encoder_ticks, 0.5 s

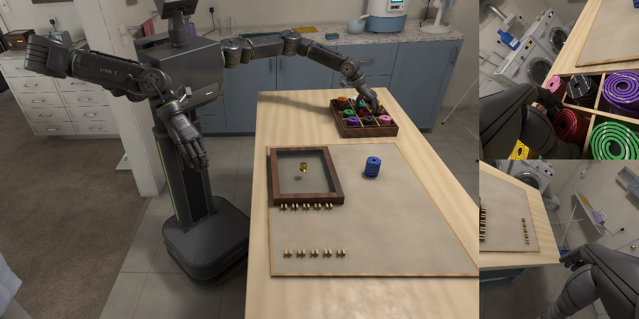R joints -23 128 29 118 91 -50 55, 503 -265 270, 0 0 -100, 100 0 0, 81, tips 13 -10 103, 18 89 104, 3 90 105, -11 90 102, -24 88 86. L joints 70 84 -84 74 92 -39 -1, 500 598 68, 0 0 -100, -98 -17 0, 54, tips 12 -5 105, 20 -72 105, 5 -72 105, -9 -33 52, -18 -33 47. Torso joints 732. Base. Camera 1092 -576 723, -64 50 -59, 65 76 -7
1786,3502,2373,3386,3078,1484,2678,81,13,-10,103,18,89,104,3,90,105,-11,90,102,-24,88,86,2843,3004,1090,2889,3096,1609,2040,54,12,-5,105,20,-72,105,5,-72,105,-9,-33,52,-18,-33,47,732,0,0,2048

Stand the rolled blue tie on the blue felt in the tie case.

1785,3502,2374,3386,3078,1484,2678,81,13,-10,103,18,89,104,3,90,105,-11,90,102,-24,88,86,2975,2933,1056,2968,2927,1494,2270,56,12,-5,105,19,-73,105,5,-73,105,-9,-34,54,-17,-32,49,732,0,0,2048
